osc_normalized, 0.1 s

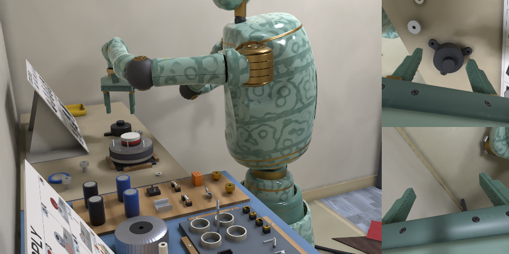R 34 -523 752, -2 -1 -100, 0 100 -1, 110. L 529 -25 921, 0 0 -100, 99 -15 0, 76. Base. Camera 269 1375 1328, 1 -95 -32, -100 0 -3

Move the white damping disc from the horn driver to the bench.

[0.000, 0.000, 0.000, 0.000, 0.000, 0.000, -1.00, -0.040, 0.137, 0.016, 0.000, 0.000, 0.000, -0.38, 0.000, 0.000, 0.000]
